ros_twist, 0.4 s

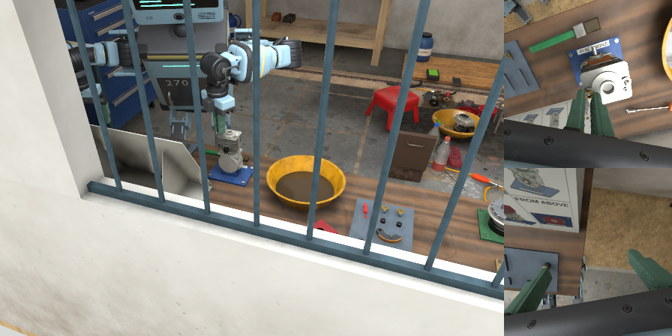R 495 -284 167, -1 -1 -100, 0 -100 1, 110. L 580 160 178, 0 1 -100, 77 64 1, 9. Base. Camera 1686 266 846, -80 0 -60, 0 100 -1

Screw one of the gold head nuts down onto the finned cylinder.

right_twist: {linear: {x: 0.000, y: 0.000, z: 0.000}, angular: {x: 0.00, y: 0.00, z: 0.00}}
right_gripper: {position: 0.110}
left_twist: {linear: {x: -0.010, y: -0.003, z: -0.002}, angular: {x: -0.01, y: 0.00, z: -1.62}}
left_gripper: {position: 0.000}
cmd_vel: {linear: {x: 0.000, y: 0.000}, angular: {z: 0.000}}
